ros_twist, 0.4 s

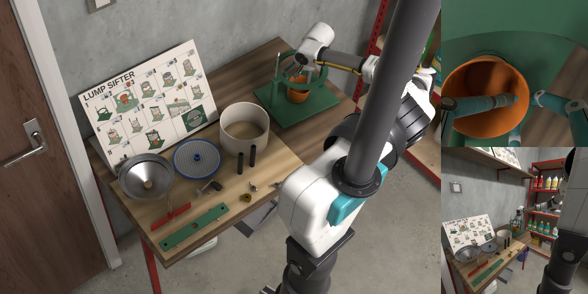R 569 -568 60, 29 -6 -96, 93 -21 29, 0, tips 0 -7 198, 4 3 199, -5 4 198. Base. Camera -273 545 1543, 44 -40 -81, -67 -74 0

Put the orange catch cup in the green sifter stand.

twist: {linear: {x: 0.003, y: -0.002, z: -0.007}, angular: {x: -0.01, y: -0.01, z: 0.00}}
gripper: {position: 0.006}
thumb: {thumb_x: 0.000, thumb_y: 0.000, thumb_z: 0.000}
index: {index_x: 0.000, index_y: 0.000, index_z: 0.000}
middle: {middle_x: 0.000, middle_y: 0.000, middle_z: 0.000}
cmd_vel: {linear: {x: 0.000, y: 0.000}, angular: {z: 0.000}}
